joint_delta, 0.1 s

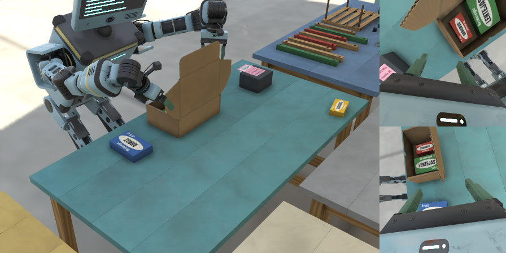R joints 138 25 -71 39 116 -100 -65, 679 -197 210, -1 62 -78, 100 1 0, 106. L joints 141 37 -74 79 102 -107 -4, 589 225 203, 6 -17 -98, -77 -63 6, 73. Torso joints 250. Base. Camera 1654 -1156 990, -55 63 -54, 76 65 -1

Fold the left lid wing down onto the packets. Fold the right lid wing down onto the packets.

R503498500496500498499500 L504503494420513496267500 T498
